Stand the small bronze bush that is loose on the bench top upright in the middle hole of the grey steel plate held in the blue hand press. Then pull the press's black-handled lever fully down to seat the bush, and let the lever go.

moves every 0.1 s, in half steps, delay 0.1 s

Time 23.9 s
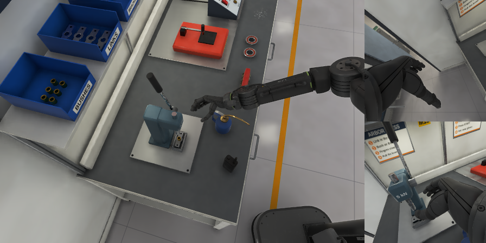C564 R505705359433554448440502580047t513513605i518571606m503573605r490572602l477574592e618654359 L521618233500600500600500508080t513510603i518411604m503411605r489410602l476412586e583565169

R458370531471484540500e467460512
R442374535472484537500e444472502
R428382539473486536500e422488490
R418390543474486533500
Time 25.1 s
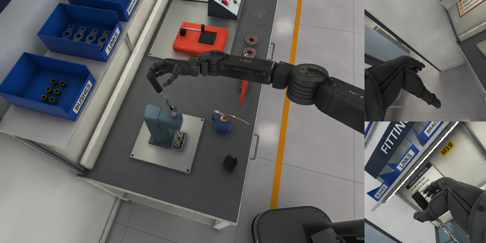C564 R472659367434499425425495566052t513507604i518572606m503572605r490572602l477574592e582648348 L521618233500600500600500508080t513510603i518411604m503411605r489410602l476412586e583565169

R475494464498500501500
R490496480
hold
hold
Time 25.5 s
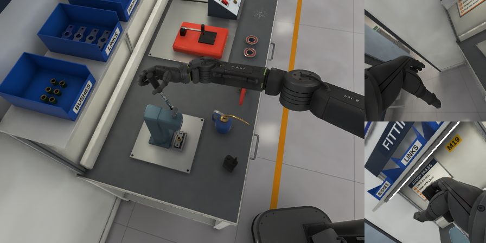C564 R465658361434498425425495566052t513507604i518572606m503572605r490572602l477574592e577648344 L521618233500600500600500508080t513510603i518411604m503411605r489410602l476412586e583565169

hold
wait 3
R506498494
hold
hold
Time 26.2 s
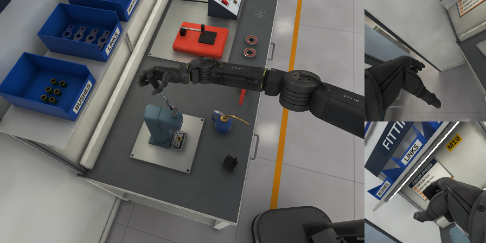C564 R465658360434498425425495566052t513507604i518572606m503572605r490572602l477574592e577648344 L521618233500600500600500508080t513510603i518411604m503411605r489410602l476412586e583565169

R505496497
hold
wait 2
R523494488506496506500t500506500i500495500m500494500r500494500l500494500
R546492480510490512500t500511500i500490500m500489500r500489500l500489500
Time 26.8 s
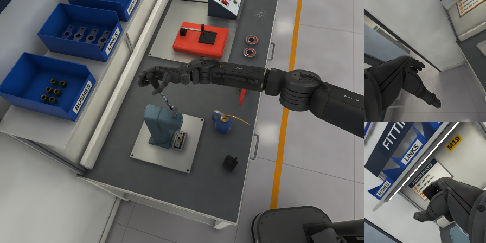C564 R465658360434498425425495566052t513507604i518572606m503572605r490572602l477574592e577648345 L521618233500600500600500508080t513510603i518411604m503411605r489410602l476412586e583565169

R573492472517482520500t500512500i500489500m500488500r500488500l500488500
R589492469523476525500t500507500i500499500m500495500r500495500l500494500
R599496465527474528500t500500499i500499500m500503500l500499500
R602500463531474530500t501504498i500496499m500503499
